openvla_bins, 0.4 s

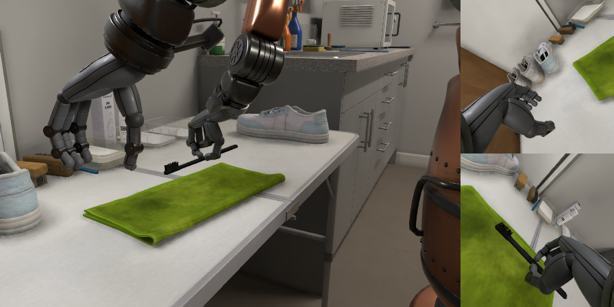R -49 12 749, -2 96 27, -74 -19 65, 2, tips 15 27 90, 15 47 92, 5 38 54, -8 35 48. L -132 4 424, -1 96 28, 96 9 -26, 43, tips 13 -12 104, 18 -67 105, 3 -67 106, -11 -68 102. Camera 275, 0 -96 -28

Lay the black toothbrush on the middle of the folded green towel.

116 161 108 129 116 124 0 128 128 128 128 128 128 128 128 128 128 128 128 128 128 128 128 128 128 137 128 128 128 128 128 128 128 128 128 128 128 128
